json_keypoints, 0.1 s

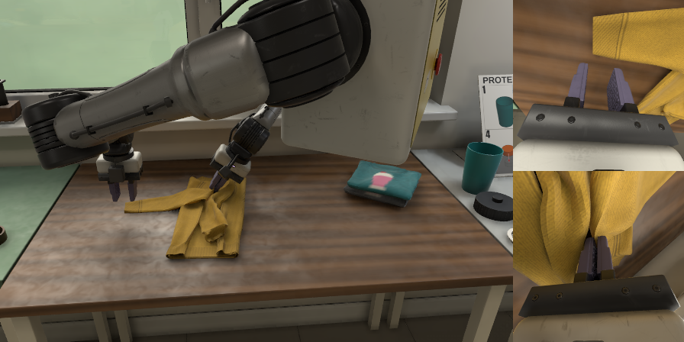R 406 -182 32, 52 23 -82, 75 33 57, 3. L 556 3 64, 1 1 -100, -87 -49 -2, 30. Base. Camera -123 663 584, 38 -80 -46, -90 -43 -1
{"right": {"points": [343.3, -208.9, 130.8, 397.5, -185.5, 25.7, 415.0, -177.9, 38.9]}, "left": {"points": [554.1, 2.0, 183.5, 534.1, -9.0, 63.1, 577.7, 15.2, 64.0]}, "base": [0.0, 0.0, 0.000]}

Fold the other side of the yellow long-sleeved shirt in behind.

{"right": {"points": [343.4, -209.2, 130.8, 398.6, -185.1, 26.6, 413.7, -178.6, 38.0]}, "left": {"points": [569.3, -2.0, 172.6, 548.3, -14.2, 52.4, 591.7, 10.3, 52.7]}, "base": [-0.1, 0.0, 0.000]}
